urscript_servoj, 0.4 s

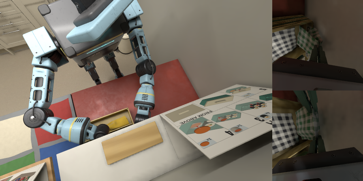R joints 105 38 -90 87 -149 53 -13, 730 -221 135, 82 1 -57, 56 -12 82, 5. L joints 96 -9 -63 39 49 -34 -69, 754 -129 139, 67 -53 -52, 55 -12 83, 5. Torso joints 414. Base. Camera 650 -111 964, -26 21 -94, 54 84 4
servoj([1.8379, 0.6641, -1.5699, 1.5164, -2.6080, 0.9190, -0.2249]) # right
rq_move(244) # right
servoj([1.6837, -0.1633, -1.0917, 0.6764, 0.8491, -0.5968, -1.2003]) # left
rq_move(244) # left
set_torso([0.414])
set_base([0.000, 0.000, 0.0000])

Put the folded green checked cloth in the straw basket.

servoj([1.8508, 0.6776, -1.5964, 1.5564, -2.4633, 0.9607, -0.2569]) # right
rq_move(240) # right
servoj([1.6518, -0.1190, -1.0928, 0.7861, 0.8672, -0.7404, -1.1365]) # left
rq_move(239) # left
